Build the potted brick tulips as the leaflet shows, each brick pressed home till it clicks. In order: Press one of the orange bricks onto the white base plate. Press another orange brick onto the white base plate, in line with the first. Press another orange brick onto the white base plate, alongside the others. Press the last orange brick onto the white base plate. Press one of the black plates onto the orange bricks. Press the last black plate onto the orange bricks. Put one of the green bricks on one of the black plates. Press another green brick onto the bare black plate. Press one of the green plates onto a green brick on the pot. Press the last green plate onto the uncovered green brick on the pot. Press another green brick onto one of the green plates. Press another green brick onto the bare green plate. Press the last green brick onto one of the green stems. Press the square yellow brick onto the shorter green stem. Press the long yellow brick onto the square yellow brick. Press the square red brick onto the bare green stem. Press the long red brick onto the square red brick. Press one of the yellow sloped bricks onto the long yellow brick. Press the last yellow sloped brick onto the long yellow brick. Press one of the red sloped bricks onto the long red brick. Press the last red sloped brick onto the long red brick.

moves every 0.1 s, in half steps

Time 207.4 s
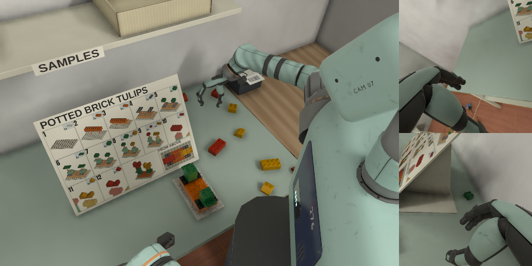C548 R514694456494594467401500516044t512511604i520568605m505568605e595642423 L466655288500600500599500485081t513510603i518411604m503410605e481608210

R404514524498522499500
R402514516499522502500
R399514508499520502500
R400514503499520502500
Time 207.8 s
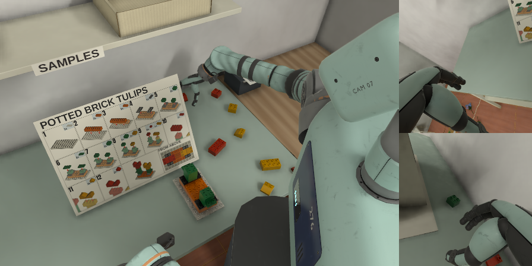C548 R492698460489593466405500532044t512511604i520568605m505568605e576646426 L466655288500600500599500485081t513510603i518411604m503410605e481608210

R400514499499520502500
R398516493499520502500
R401518488500520500500
R409518486500518500500
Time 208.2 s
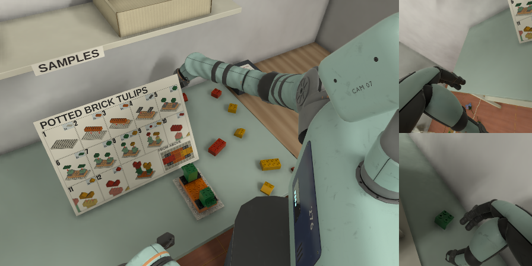C548 R470702460483592466411501546044t512511604i520568605m505568605e557648424 L466655288500600500599500485081t513510603i518411604m503410605e481608210

R425520486499516502500
R446520486501512503500
R471510491502506501500
hold
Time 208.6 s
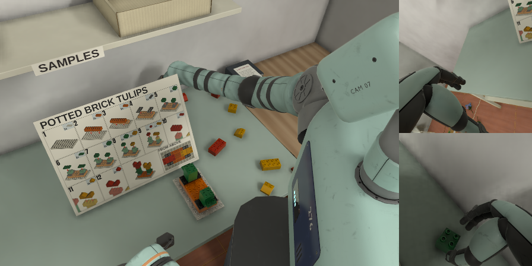C548 R458707458479592466415500553044t512511604i520568605m505568605e544648420 L466655288500600500599500485081t513510603i518411604m503410605e481608210

hold
hold
R501496498
hold
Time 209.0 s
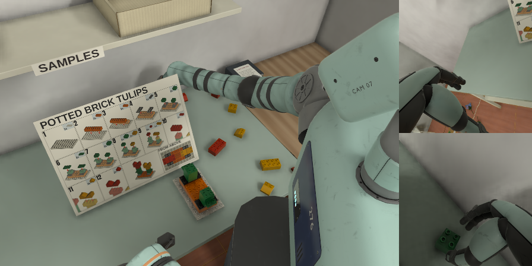C548 R457707458479592467415500553044t512511604i520568605m505568605e544648420 L466655288500600500599500485081t513510603i518411604m503410605e481608210

R497502496500502500500
R495512493500504500500
R494520490
R494526490502502501500
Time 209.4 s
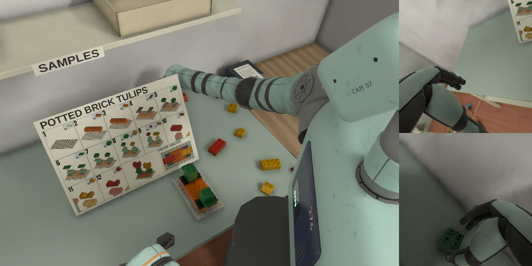C548 R456710457479592467416500555044t512511604i520568605m505568605e542649419 L466655288500600500599500485081t513510603i518411604m503410605e481608210

R496522491t501506500i500495500m500495500
R498516492
R499508493i500495500
R500500496t500504500i500495500m500496500
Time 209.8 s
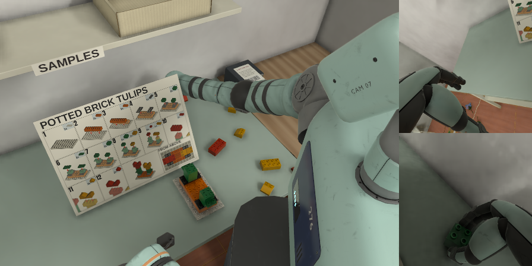C548 R455715456478592468417500555035t513515604i520563605m505563605e539650417 L466655288500600500599500485081t513510603i518411604m503410605e481608210

Rt500504500i500495500m500496500
Ri500495500m500496500
Rt500504500i500495500m500496500
Rt499500500i499500500m500501500
Rt501510498i499496499m500496499
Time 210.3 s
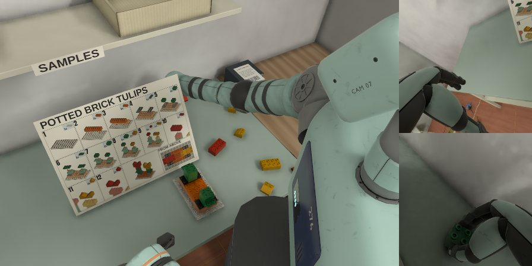C548 R455715456478592468417500555029t513517605i521559606m505559605e539650416 L466655288500600500599500485081t513510603i518411604m503410605e481608210

Rt502521494i498491497m500492497
Rt503527491i499487496m499488495
hold
Ri499486496m499487495
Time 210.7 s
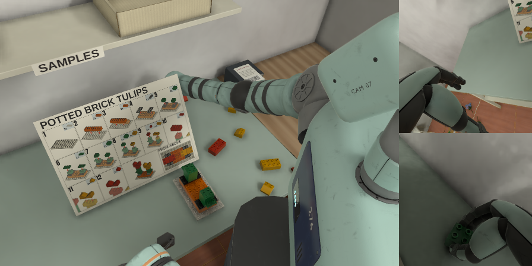C548 R455715456478592468417500555026t513520604i520558605m505559604e539650416 L466655288500600500599500485081t513510603i518411604m503410605e481608210

R502494497t502525491m500488496
hold
hold
R509474500500496500500
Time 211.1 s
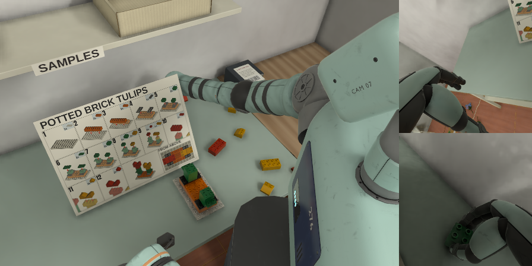C548 R455714456478592468416500555026t513520604i521558605m506559605e539650417 L466655288500600500599500485081t513510603i518411604m503410605e481608210

R520454502500494500500
R543450506500490500500
R566452509500484500500
R583456512499480502500
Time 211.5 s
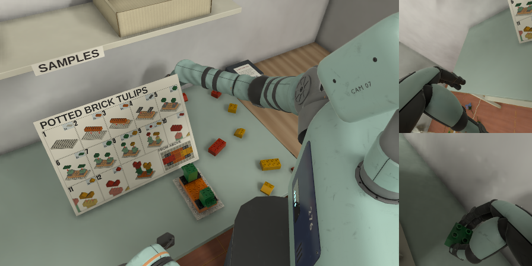C548 R466704458482592466412500547026t513520604i521558605m506559605e552649422 L466655288500600500599500485081t513510603i518411604m503410605e481608210

R593462511499480502500
R596466508498480499500
R598468505498480499500
R600472501500480500500
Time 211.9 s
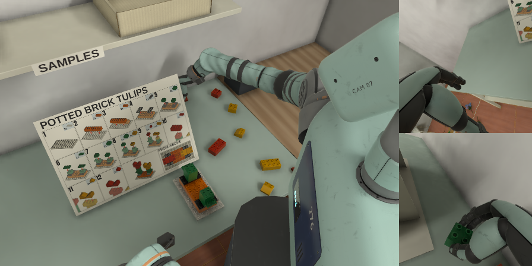C548 R485698460486592464406500535026t513520604i521558605m506559605e571646426 L466655288500600500599500485081t513510603i518411604m503410605e481608210

R601476495498478499500
R600476490497478501500e570490494
R599478482499480502500
R597480474498480499500
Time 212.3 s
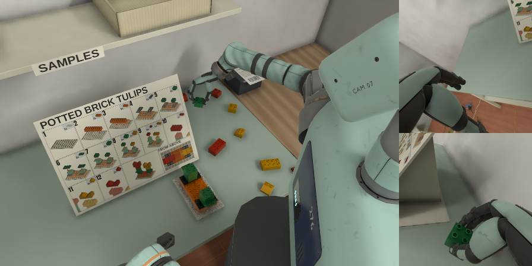C548 R509693457492592462402499518026t513520604i521558605m506559605e588644424 L466655288500600500599500485081t513510603i518411604m503410605e481608210

R593480465498478499500
R588482453500478500500
R582482440498480499500
R569484426498480499500t504525491
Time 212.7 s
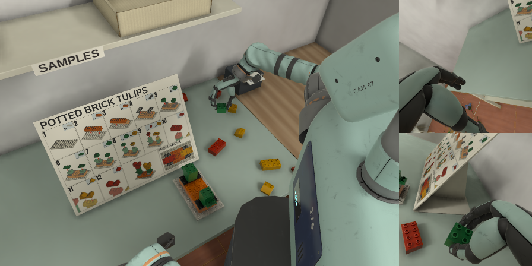C548 R528689445499592461400500503026t513520604i521558605m506559605e605639419 L466655288500600500599500485081t513510603i518411604m503410605e481608210

R556488417498480499500
R540490408497480501500
R524492401497478501500
R509494397498478499500e526502474
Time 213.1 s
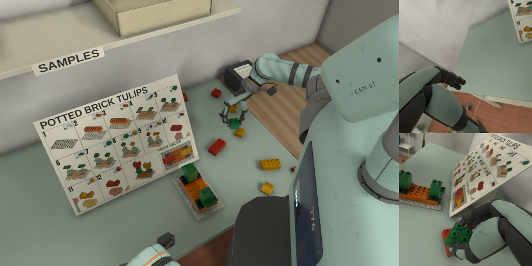C548 R536688425505592462401500487026t514520604i521558605m506559605e617637412 L466655288500600500599500485081t513510603i518411604m503410605e481608210

R498494398498480499500e517508478
R486496398497480501500
R478498400497480501500
R471498401497480501500
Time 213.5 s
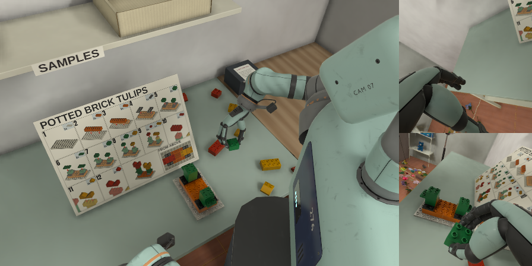C548 R532688403512592462404501472026t514520604i521558605m506559605e619639409 L466655288500600500599500485081t513510603i518411604m503410605e480608210

R465500403499480502500e472526505
R460502404500480500500e459536507
R456502407498480499500e447538512
R455504413497480501500e439540511
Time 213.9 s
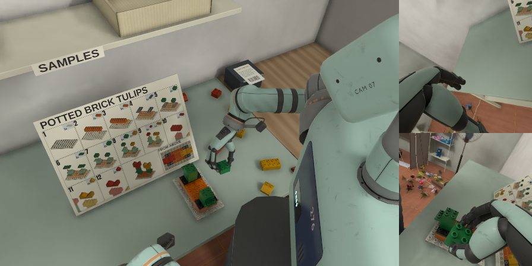C548 R523689382518592464410501457026t514520604i521558605m506559605e610646411 L466655288500600500599500485081t513510603i518411604m503410605e481608210

R454506419499482502500e434544507
R460508432499486502500e439540502
R469508448499488502500e451532498
R483504472
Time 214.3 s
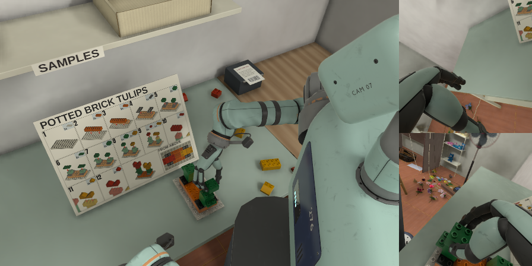C548 R516691369521592466414500449026t514520604i521558605m506559605e597654411 L466655288500600500599500485081t513510603i518411604m503410605e481608210

R496500491500498500500
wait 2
Rt502525491
hold
R500498500
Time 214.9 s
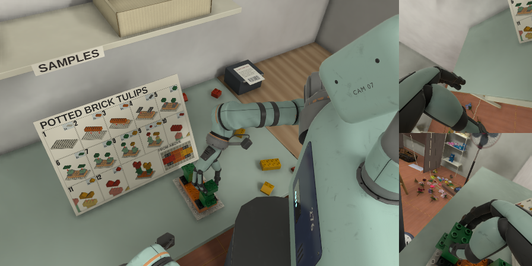C548 R515692369521592466415500448026t513520604i521558605m506559605e596655411 L466655288500600500599500485081t513510603i518411604m503410605e481608210

hold
hold
R497506498501502503500
R492514498
R492514498499502502500
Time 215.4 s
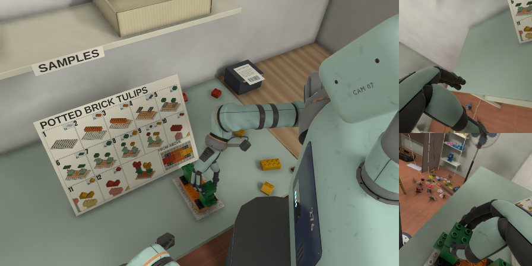C548 R514693369520592466414500449026t513520604i521558605m506559605e595656410 L466655288500600500599500485081t513510603i518411604m503410605e481608210

R495510497
hold
hold
hold
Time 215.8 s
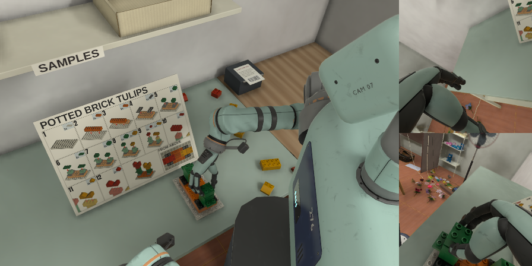C548 R513695368519592465414499449026t513520604i521558605m506559605e595657409 L466655288500600500599500485081t513510603i518411604m503410605e481608210

R501490498
R502486497
R503492499
R503502499
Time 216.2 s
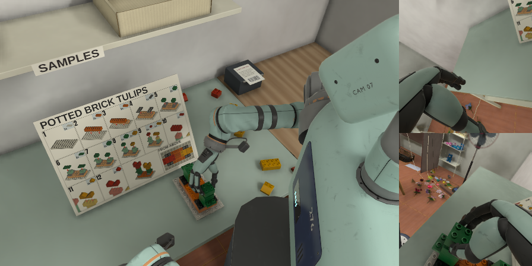C548 R513694368519592466414499449026t513520604i521558605m506559605e595656410 L466655288500600500599500485081t513510603i518411604m503410605e481608210

R501506498
R501504498
hold
hold
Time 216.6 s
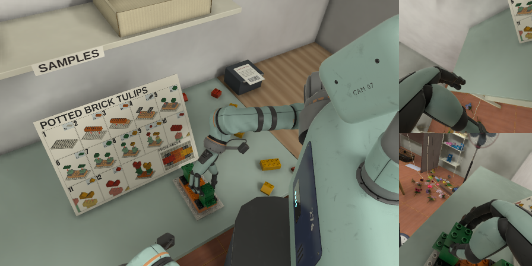C548 R513695368519592465414499449026t513520604i521558605m506559605e595657409 L466655288500600500599500485081t513510603i518411604m503410605e481608210

R502492501
R502486501
R503492499
R501502498
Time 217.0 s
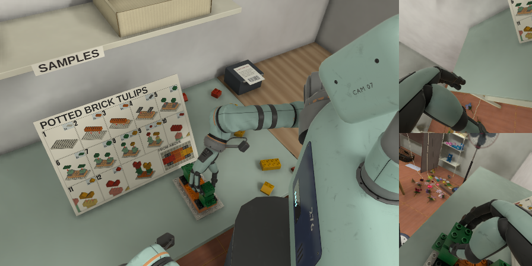C548 R513694368519592466414499449026t513520604i521558605m506559605e595656410 L466655288500600500599500485081t513510603i518411604m503410605e481608210

R501506498
R501504498
hold
hold
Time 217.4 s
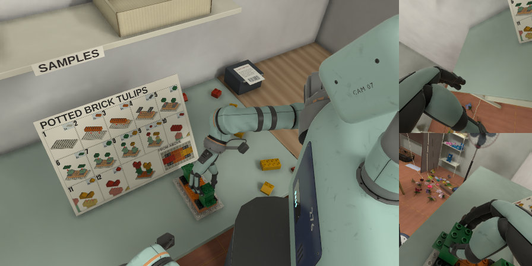C548 R513695368519592465414499449026t513520604i521558605m506559605e595657409 L466655288500600500599500485081t513510603i518411604m503410605e481608210

R503502499t502529489i497484495m499486494
R503508499t502531488i497483495m499484494
R502514501t502532487e501510487
R502518501i498482495
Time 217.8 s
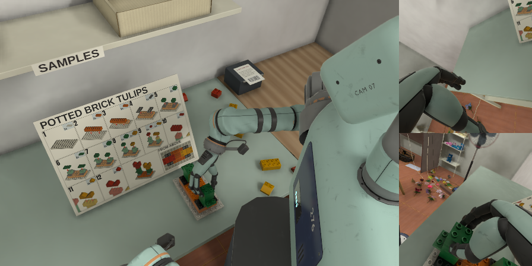C548 R513696368519592465414499449025t514520604i520558605m506558604e595657408 L467655288500600500599500485081t513510603i518411604m503410605e481608210

R503514499
Rt503532486
hold
hold
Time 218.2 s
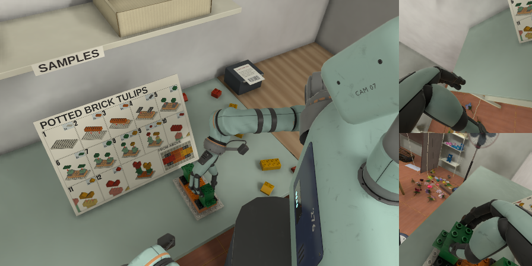C548 R513696368519592465414498449025t514520604i521558605m506558604e595658408 L467655288500600500599500485081t513510603i518411604m503410605e481608210

R503504499t501525491i498487496m499488496
R503498499t500509498i499495499m500496499
R503498499t500499500i500501500m500501500
R503498499t500499500i500501500
